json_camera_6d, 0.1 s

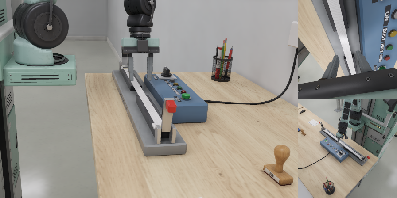R -26 -69 1065, 0 99 12, 98 -3 21, 46. Camera 372, 5 -95 -32
{"arm": {"position": [-0.026, -0.069, 1.065], "rotation": [-0.214, -0.116, 0.970, 0.977, -0.030, 0.212], "gripper": 0.046}}

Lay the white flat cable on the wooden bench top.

{"arm": {"position": [-0.030, -0.067, 1.077], "rotation": [-0.212, -0.120, 0.970, 0.977, -0.029, 0.210], "gripper": 0.046}}
